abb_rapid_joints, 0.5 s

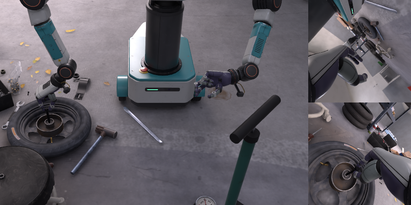R joints 23 65 -77 87 -3 -59 164, 228 -515 137, -2 -3 -100, 17 -98 2, 0, tips 18 35 122, 19 63 123, 7 33 70, -8 29 65, -17 31 57. L joints -6 43 -20 99 142 -52 129, 350 139 319, 82 -57 -2, 57 81 14, 40, tips 15 -20 122, 24 -75 123, 6 -75 123, -8 -31 78, -18 -32 70. Torso joints 11. Camera 1444 -141 1216, -76 6 -65, 5 100 4
T_ROB_R: MoveAbsJ [23.2,65.3,-77.1,87.3,-3.2,-59.4,164.2], vmax, fine, tool0;
T_ROB_R: g_MoveTo 0.0;
T_ROB_R: Set_thumb [18.0,35.1,122.1];
T_ROB_R: Set_index [18.8,62.8,122.6];
T_ROB_R: Set_middle [6.6,32.7,70.1];
T_ROB_R: Set_ring [-7.6,28.7,64.6];
T_ROB_R: Set_little [-17.1,30.9,56.8];
T_ROB_L: MoveAbsJ [-6.3,42.8,-19.6,98.5,142.2,-52.4,129.0], vmax, fine, tool0;
T_ROB_L: g_MoveTo 40.3;
T_ROB_L: Set_thumb [15.3,-19.7,122.0];
T_ROB_L: Set_index [23.7,-74.9,122.8];
T_ROB_L: Set_middle [6.2,-75.1,122.6];
T_ROB_L: Set_ring [-8.4,-31.3,78.3];
T_ROB_L: Set_little [-17.9,-32.1,69.9];
Set_torso [11.0];

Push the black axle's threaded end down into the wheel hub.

T_ROB_R: MoveAbsJ [23.3,65.1,-77.1,87.0,-3.1,-59.3,164.2], vmax, fine, tool0;
T_ROB_R: g_MoveTo 15.6;
T_ROB_R: Set_thumb [16.6,22.7,122.1];
T_ROB_R: Set_index [16.9,73.3,122.9];
T_ROB_R: Set_middle [6.6,34.2,78.7];
T_ROB_R: Set_ring [-7.7,29.7,71.0];
T_ROB_R: Set_little [-17.3,30.9,61.9];
T_ROB_L: g_MoveTo 40.5;
T_ROB_L: Set_thumb [15.4,-19.7,121.6];
T_ROB_L: Set_index [23.7,-75.4,122.8];
T_ROB_L: Set_middle [6.6,-75.6,122.4];
T_ROB_L: Set_ring [-8.4,-31.2,77.8];
T_ROB_L: Set_little [-17.8,-32.3,70.5];
